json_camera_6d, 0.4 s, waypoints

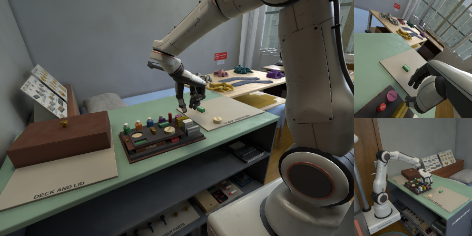R 55 -51 839, 7 89 45, 73 -35 58, 32, tips 22 40 177, 33 93 178, 9 94 178, -14 57 93, -30 56 84. Base. Camera 419, -5 -90 -44
{"arm": {"position": [0.055, -0.051, 0.839], "rotation": [-0.678, -0.285, 0.677, 0.731, -0.351, 0.585], "gripper": 0.032, "thumb": [0.022, 0.040, 0.177], "index": [0.033, 0.093, 0.178], "middle": [0.009, 0.094, 0.178], "ring": [-0.014, 0.057, 0.093], "little": [-0.030, 0.056, 0.084]}, "base": [0.000, 0.000, 0.000]}

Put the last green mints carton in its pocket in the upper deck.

{"arm": {"position": [0.127, -0.088, 0.961], "rotation": [-0.528, -0.343, 0.777, 0.844, -0.309, 0.438], "gripper": 0.031, "thumb": [0.021, 0.040, 0.177], "index": [0.033, 0.093, 0.179], "middle": [0.009, 0.092, 0.178], "ring": [-0.014, 0.057, 0.094], "little": [-0.029, 0.056, 0.085]}, "base": [0.000, 0.000, 0.000]}
